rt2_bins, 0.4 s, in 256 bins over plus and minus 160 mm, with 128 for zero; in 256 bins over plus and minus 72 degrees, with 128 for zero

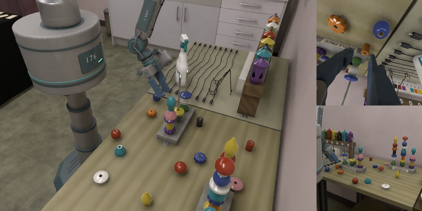R 439 155 82, 57 1 -82, -3 100 -1, 42. Base. Camera 829 -688 731, -36 69 -62, 89 46 0

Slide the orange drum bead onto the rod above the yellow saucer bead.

0 130 129 125 128 128 128 136 128 128 128
